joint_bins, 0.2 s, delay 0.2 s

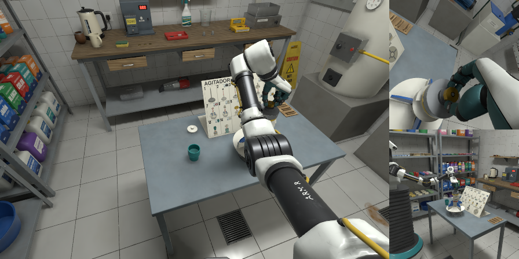R joints 60 18 55 -28 -108 74, 560 -496 307, 0 1 -100, -17 -99 -1, 21, tips 13 28 124, 23 64 125, 6 64 125, -10 41 57, -22 41 52. Torso joints 348. Base. Head -18 42. Camera 89 -29 733, 68 -23 -70, -31 -95 1

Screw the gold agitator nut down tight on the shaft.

143 127 97 126 129 152 17 128 128 128 128 128 128 128 128 128 128 128 128 128 128 128 128 128 128 128 128 128
